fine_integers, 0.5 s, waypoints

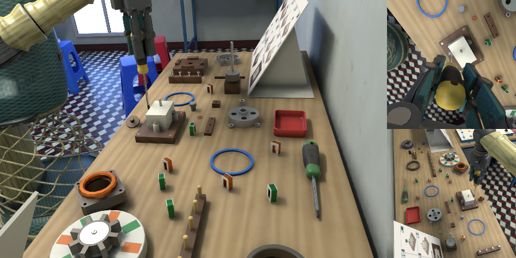R 542 -576 214, 0 0 -100, 34 -94 0, 31. Camera 562 -1341 423, 10 86 -51, 98 -16 -8
54243,-57644,21422,30917,5491,-37,3056

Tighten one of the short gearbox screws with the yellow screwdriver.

53722,-57267,21480,23527,20611,-86,2126
